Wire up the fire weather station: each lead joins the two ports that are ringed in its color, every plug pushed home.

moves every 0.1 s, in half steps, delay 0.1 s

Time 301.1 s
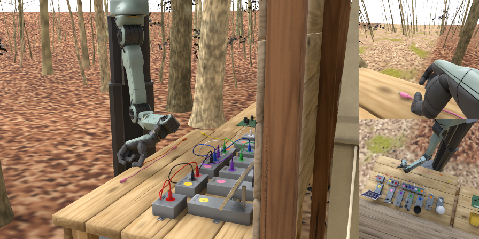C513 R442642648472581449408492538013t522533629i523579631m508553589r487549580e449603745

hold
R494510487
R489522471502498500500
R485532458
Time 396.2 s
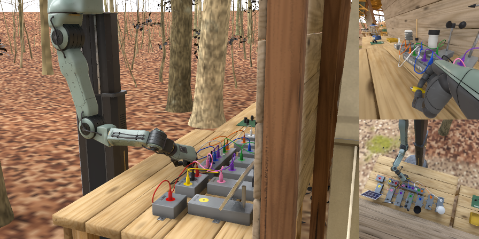C513 R504648668498582557599492514001t523541629i524567632m508554576r486552568e402602671

hold
R500474498498500498500
R501446496491498497500
R502420490481498495500t500511495i502489494
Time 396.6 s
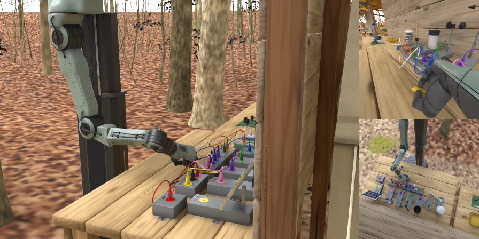C513 R504646668499582557599492514001t523541629i524567632m508554576r486552568e402602671

R503404481475498494500
R504400471473498494500
R507402465475496494500
R508404458474496492500
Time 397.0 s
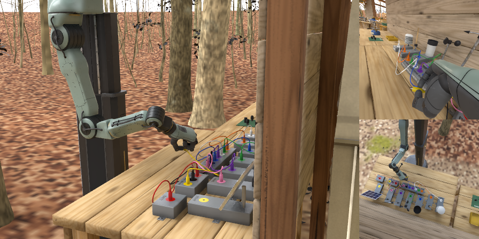C513 R505627663502591541598491516000t522541629i524567632m508554576r486552568e403602671

R509406454472496492500
R508412448473498494500
R509414442473498494500
R511420438472496492500
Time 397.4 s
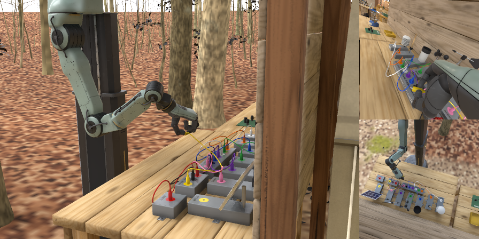C513 R506607652507597522597489520000t522541629i524567632m508554576r486552568e410599666

R512424431472496492500
R511432425475498494500
R512440421474498492500
R513452415472498492500
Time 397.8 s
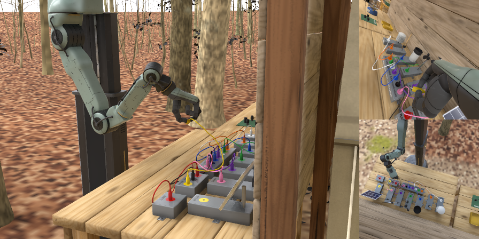C513 R509590636512599502596488525000t522541629i524567632m508554576r486552568e420593658

R514462409470498492500
R516476404472498492500
R515490403472498492500
R515506403472498492500
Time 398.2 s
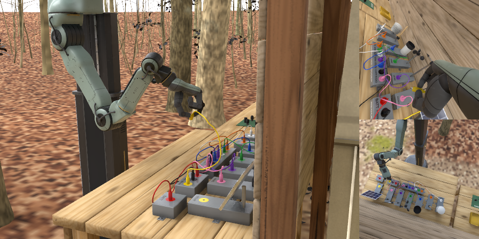C513 R512581615517597481595489529000t522541629i524567632m508554576r486552568e425587650

R514522405472498492500
R512538409470498492500
R513552415470498490500
R512564421472498490500
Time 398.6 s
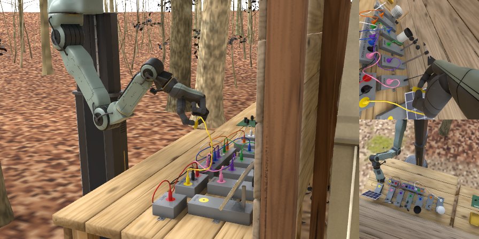C513 R515585593522590462594490533000t522541629i524567632m508554576r486552568e423586645

R511574427472498490500
R508582434470498490500
R507590442470498490500
R506594450470498490500
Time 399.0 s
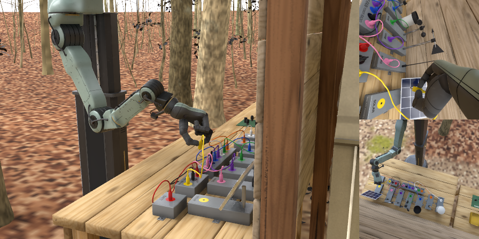C513 R517600575528579445593492537000t522541629i524567632m508554576r486552568e418589646

R506600459472498490500
R505604467472498490500
R502604475472498492500
R500588486479498493500
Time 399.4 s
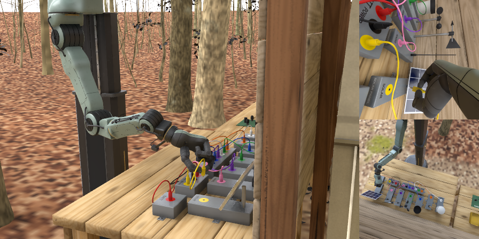C513 R519620565534564431592495540000t522541629i524567632m508554576r486552568e413593650

R497566494485500494500
R498538500
hold
hold
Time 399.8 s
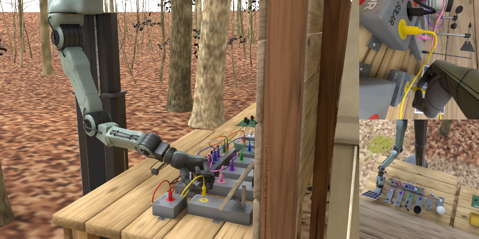C513 R519634562536554424591497541000t522541629i524567632m508554576r486552568e411594651

hold
hold
hold
R498504500496498501500
R498508500492498501500
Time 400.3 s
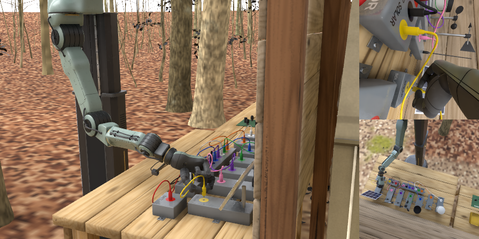C513 R519634562536554424591497541000t522541629i524567632m508554576r486552568e411594651

R500510500
R500510500
R500508500
R500508500
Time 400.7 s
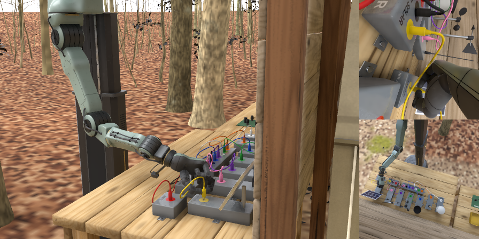C513 R519636562536551422591499542000t522541629i524567632m508554576r486552568e411594652

hold
hold
hold
R498504498516502496500t502517491i503483489m500500501r500499501
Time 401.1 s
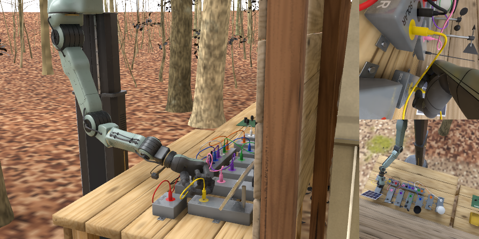C513 R519637562536551422591498542000t522541629i524567632m508554576r486552568e411594652

R497504496531502491500t504525485i506476483
R499506496535500491500t504526484i505475482
R499506496533500493500t505527484i505474481m500500499r500500499
R500508500521500495500
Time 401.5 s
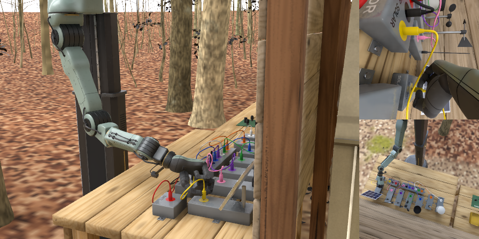C513 R519638561539562432591486539000t521542629i525567632m508554577r486551568e412593648

R500512502i506474480
R501516504
R501522504502500502500
R501526504
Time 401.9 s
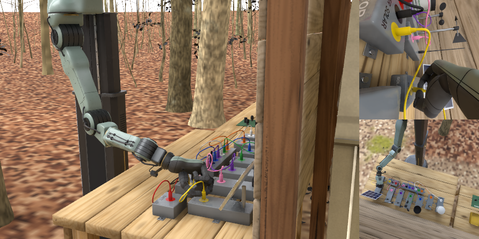C513 R519638561541566437590480538000t520542629i524568633m508554576r486551567e412591646

R501530504
R501532504
R500528502
R500530502
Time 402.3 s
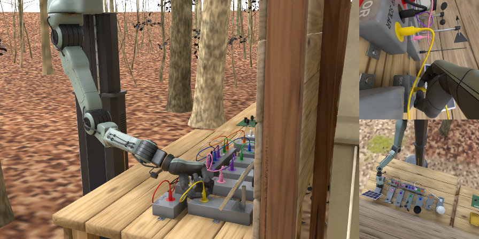C513 R519640561540567437591480538000t519542629i524568632m508554576r486551567e413591646

hold
hold
R500516502t504514493i503485491
R500504500500498500500t501500500i500499500
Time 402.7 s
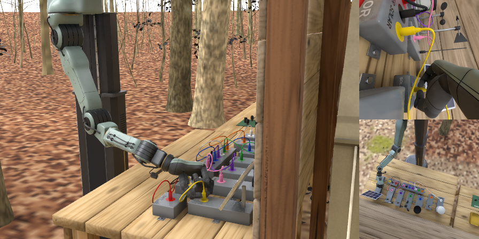C513 R519640561540567437591480538000t519543629i524568633m508554576r486551567e413591645

R500502500t500499500i499500500
R498498500i499501500
R497486505504500501500t500499500i499501500
R495468509509500505500t500499500i500501500
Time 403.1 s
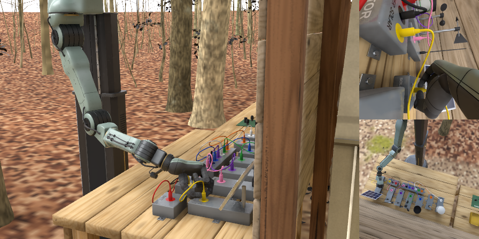C513 R519640562541567438590480538001t519541629i524569633m508554576r486551567e412592646

R494448513511500506500t500495500i499505499m500500501r500500501
R493434517513500506500t502492500i499509498m500499506r500498506
R493418517513502506500t502492501i499509498m500498509r500499506
R492408515511500504500t502500500i500501499m500499509r500499507
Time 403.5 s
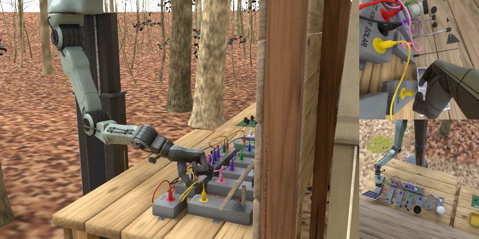C513 R517628565538574444591481536011t520535629i523576631m508553580r487550571e412592647

R488410514507500503500t502499500i500501500m500500507r500499506
R482416517t501496500i499504500r500499505
R473420520t501491501i499508500
R463422524t500490501i499510500m500500501
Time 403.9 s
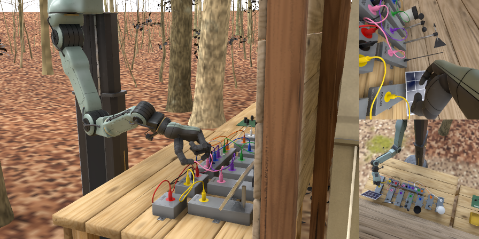C513 R514611569536577447592481535014t522533629i523579631m508552588r487549578e412592647

R455428523t496489506i498510503r500500501
R453436523t496489512i498509508
R457452523t498490515i498508513
R465468520t501494511i499507511
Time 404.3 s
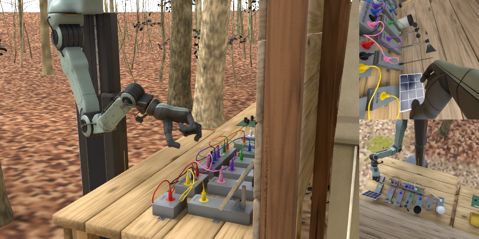C513 R504594575536577447592481535037t518517639i520594637m508552589r487549580e409594648

R479484511t501499504
Rt500500499i500502502
Rt499501499
Rt500500499
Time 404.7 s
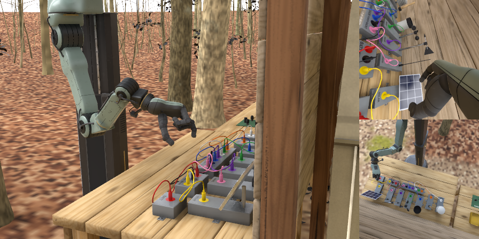C513 R500591577536577447592481535043t519514646i520599646m508552589r487549580e407595649

Rt499499500
hold
hold
hold
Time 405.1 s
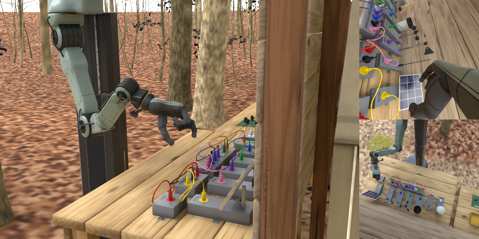C513 R500591577536577447592481535044t518513646i520600646m508552589r487549580e407595649

hold
hold
hold
hold
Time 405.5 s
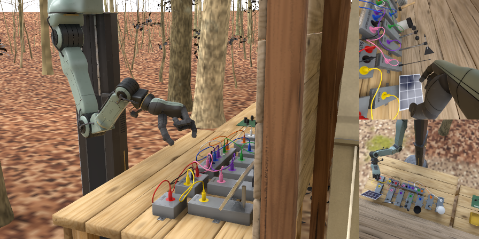C513 R500591577536577447592481535044t518513646i520600646m508552589r487549580e407595649

done
